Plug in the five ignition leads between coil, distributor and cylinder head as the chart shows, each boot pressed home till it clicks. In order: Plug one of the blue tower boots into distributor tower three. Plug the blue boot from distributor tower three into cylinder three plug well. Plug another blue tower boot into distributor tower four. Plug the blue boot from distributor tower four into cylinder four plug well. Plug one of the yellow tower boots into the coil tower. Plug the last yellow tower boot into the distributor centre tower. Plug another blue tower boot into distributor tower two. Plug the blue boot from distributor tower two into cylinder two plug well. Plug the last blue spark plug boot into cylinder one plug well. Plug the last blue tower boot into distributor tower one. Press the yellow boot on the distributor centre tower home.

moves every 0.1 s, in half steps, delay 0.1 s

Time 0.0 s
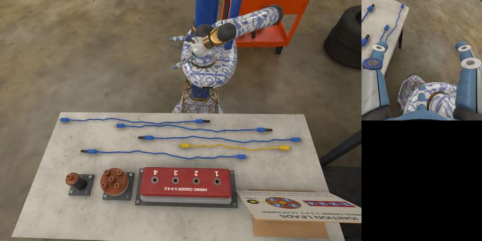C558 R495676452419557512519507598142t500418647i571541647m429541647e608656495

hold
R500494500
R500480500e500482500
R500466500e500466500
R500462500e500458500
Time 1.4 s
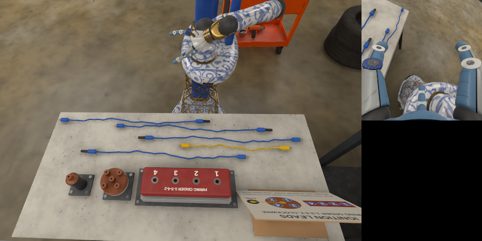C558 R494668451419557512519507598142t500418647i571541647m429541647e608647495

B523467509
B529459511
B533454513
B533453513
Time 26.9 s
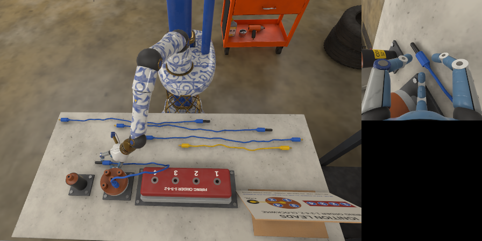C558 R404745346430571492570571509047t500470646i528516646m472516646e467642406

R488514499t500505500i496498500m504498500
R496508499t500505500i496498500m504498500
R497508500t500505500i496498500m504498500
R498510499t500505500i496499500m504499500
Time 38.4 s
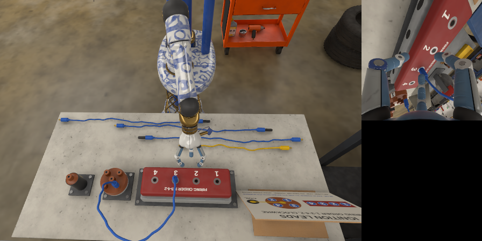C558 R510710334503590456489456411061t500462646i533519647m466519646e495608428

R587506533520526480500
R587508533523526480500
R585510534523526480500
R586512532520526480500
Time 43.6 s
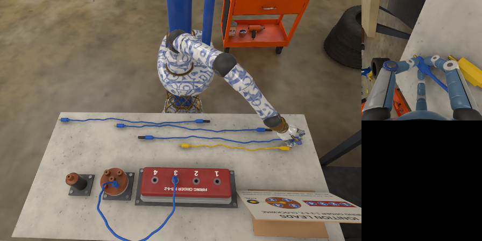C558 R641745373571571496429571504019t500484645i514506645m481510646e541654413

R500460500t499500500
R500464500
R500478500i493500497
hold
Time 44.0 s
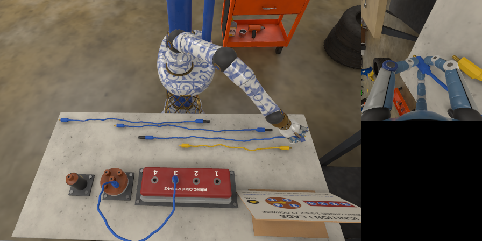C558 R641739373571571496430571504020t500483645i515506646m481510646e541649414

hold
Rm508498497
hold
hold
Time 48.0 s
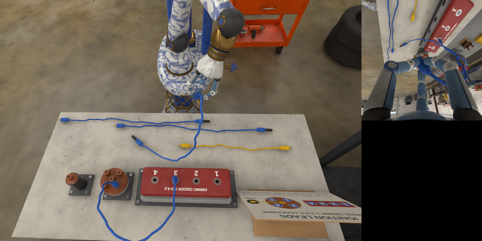C558 R508650366462589474494469405017t500486645i513507645m482510645e504594460

R401562435502474534500
R401566435501476531500
R400566437499478524500m522492488
R397568440498480519500
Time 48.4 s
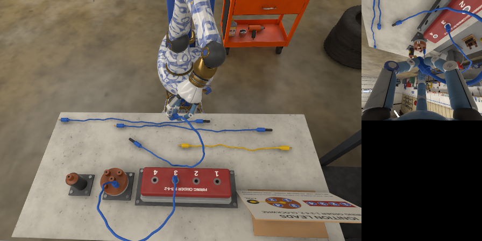C558 R486663353449580469516473405017t500486645i514506645m482510645e506597451

R394564445496482509500
R389558448494484501500
R383552452492488491500i478499489m522491488
R380548457490490483500m522490487
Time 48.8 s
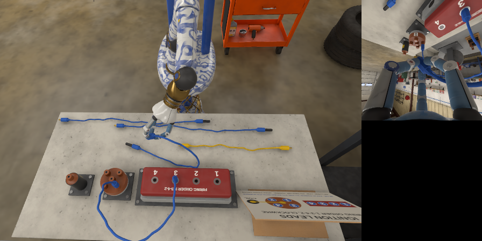C558 R466675342450578462526472408017t500486645i514506645m483511645e504599445

R376542459488492473500i477499488m521491488
R373538456487494468500
R372538454486496462500
R376542452485496456500
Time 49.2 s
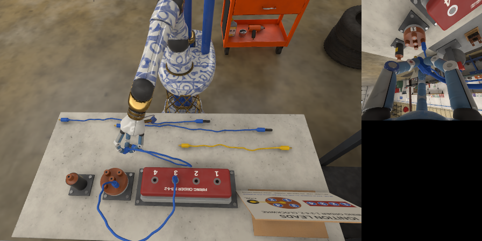C558 R438685332470584454522459411017t500486645i514506645m482511645e483605433

R383548446482496454500
R393556436482496454500
R417562435484498458500
R440568437485500464500
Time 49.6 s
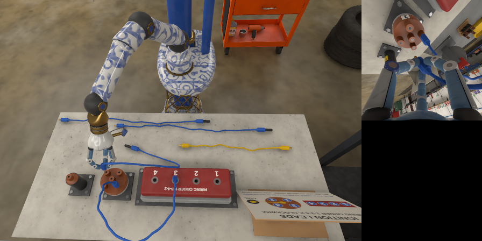C558 R417697319498584446508446416017t500486645i514506645m482510645e456624423

R465560453488500473500
R482552474490500480500
R494534488491500488500
R496520495495502494500t500502499i479500490m519492489
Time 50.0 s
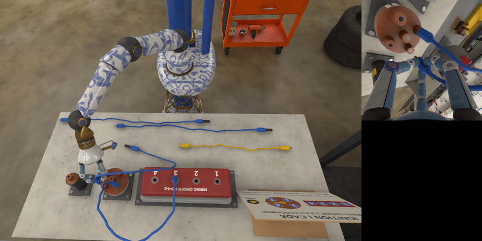C558 R412707313510580441500441419017t500486645i514506645m482510645e447637419

Rt500499500i484501493m515494493
hold
R500500500i483500493m517492491
Rt500501500
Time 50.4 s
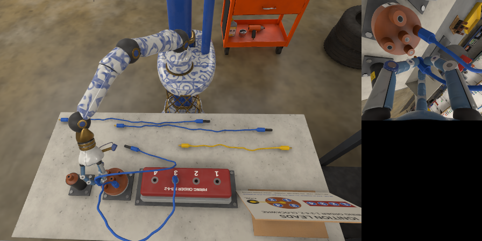C558 R412709313511579440498440420018t500485645i514506645m482510645e445640419

hold
hold
R502510501501500498500
R502518501502500497500i483500492
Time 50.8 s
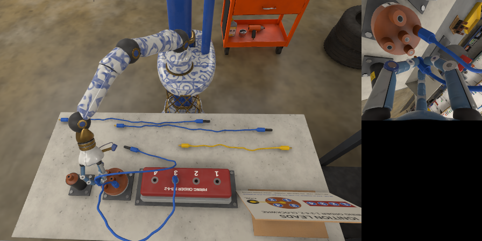C558 R412709313511579440498440420017t500485645i514506646m482510645e445640419

R500520500
R499516502
R499514502
R500514500
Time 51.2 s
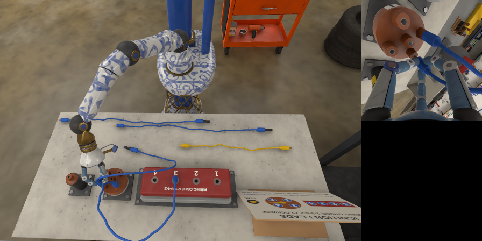C558 R412713313512580441498441420017t500485645i514506645m482510645e444642418

hold
R500504500
Rt500502499i481499491m519492490
Rt500503499i480499490m521491489
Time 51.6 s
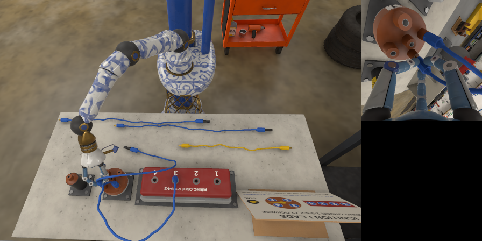C558 R412714313512580441498440420017t500486645i514506645m482510645e444642418

R500504500t500508496i475496485m525489484
R500508500t500516491i466490475m534483474
R500514500t500516491i465489474m535483473
R500520500i465490474m535483473
R498524499m535482472
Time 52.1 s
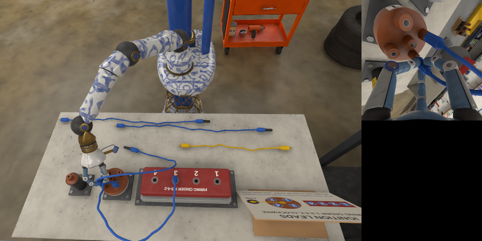C558 R412716313512580441498440420015t500488644i513505645m483510644e444643418

R498526499i465490473
R500530497t500513493i465490474m534482473
Rm533482475
Rt500518488i469484476m530482479
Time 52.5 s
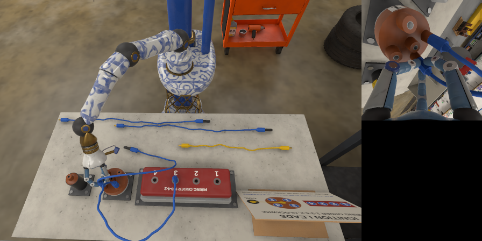C558 R412718313511579440498440420014t500489643i513506645m483511644e443644418

R500510497
R500502497
R500496497
R500494497
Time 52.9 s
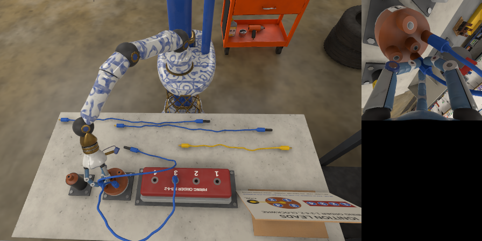C558 R412717313512580441497441420014t500490643i514505645m483510644e444644418

hold
hold
Rt500514492i475490484m524487486
R500498500t500505497i491496495m509495496
R499498502500500500500t500499500i500501500m500501500
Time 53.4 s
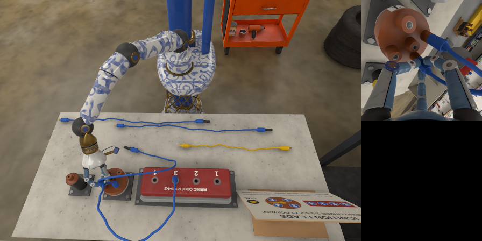C558 R412717313512580441497441419014t500489643i514504645m483510645e444644418

R499498502t500499500i501501500m499501500
R498492506t500498500i501501500
R499484512t500498500i501501499m499501499
R499474524502498501500t500493501i505504500m495503500
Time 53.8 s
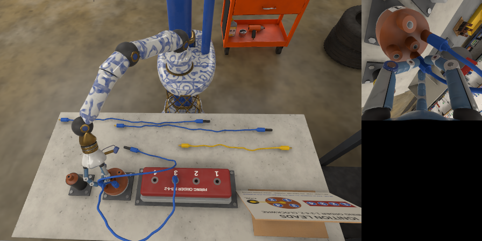C558 R412716314512580441497441419020t500486643i517505646m481511645e444643418

R502468534505496504500t500485502i512510500m489506501
R507468538510488510500t500480503i516512502m485509502
R515478536518480516500t500483502i512510501
R521488536523476520500t500490501m494504501
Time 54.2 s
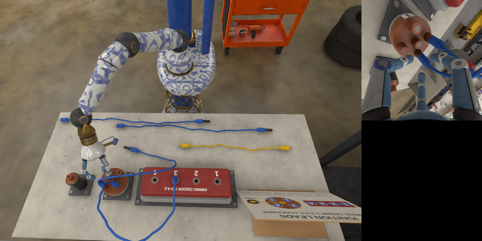C558 R413710322510584447508447416055t500466646i531517646m467519646e446633422

R525494536523476522500m499501500
R528500536525476524500t500498500
R529504534525476524500
R530508533524476521500
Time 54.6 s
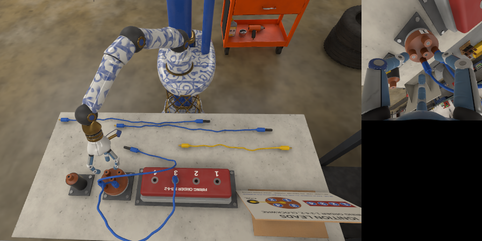C558 R419710329503593463531464412062t500461646i533519646m466520647e454628421

R530512530523476522500
R531514529525476524500
R533516530525476524500
R531516529523476522500
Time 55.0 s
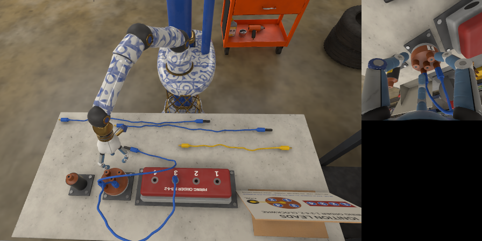C558 R425713336493597479550485415062t500461646i533519646m466520647e462624419

R531518529523476522500
R532520527524476521500
R532520527523476522500
R530522527523476522500
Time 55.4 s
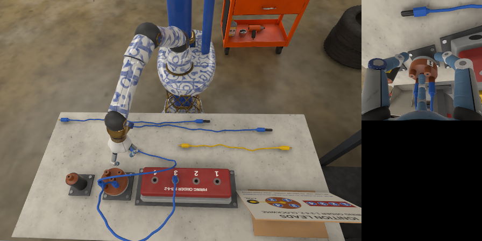C558 R431717342480598492565508425062t500461646i533519646m466520647e470622417

R530524527523478522500
R531526526525478524500
R531524526523476522500
R528526526523476522500
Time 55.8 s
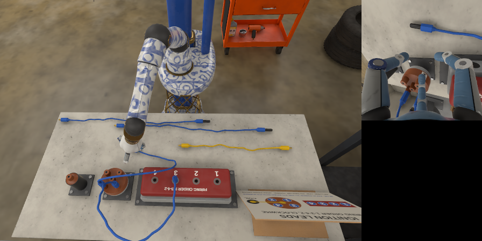C558 R437722348464593504574531440062t500461646i533519646m466520647e480623414

R528526526523476522500
R526528525523476522500
R526530525523478522500e556518482
R522532527522478524500e556522482
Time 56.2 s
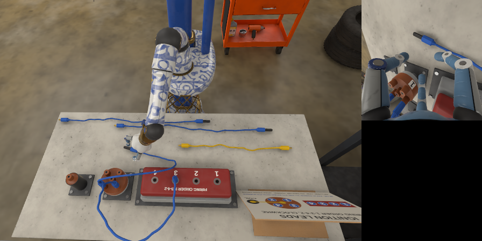C558 R442728354448585511576551460062t500461646i533519646m466520647e490625411

R521534526522476524500e550524483
R516534522520478520500e542526484
R510530517518482516500e536528485
R501526516515486514500e527526488
